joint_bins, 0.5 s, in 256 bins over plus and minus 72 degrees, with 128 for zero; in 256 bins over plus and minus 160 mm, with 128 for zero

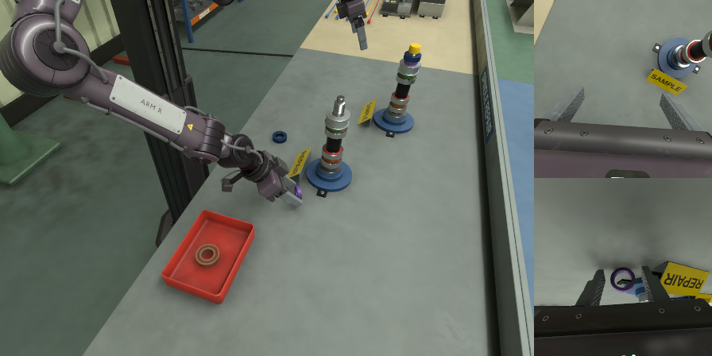R joints 26 50 -87 87 3 -12 53, 417 -156 840, 49 42 -76, -65 76 0, 53. L joints -17 -1 9 122 50 -83 -29, 380 364 1021, 30 17 -94, 50 -87 0, 110. Torso joints 945. Base. Camera 648 -691 1477, -35 61 -71, 88 48 -1

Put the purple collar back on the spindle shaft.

128 128 128 127 128 128 128 1 128 128 128 128 128 128 128 255 128 128 128 128
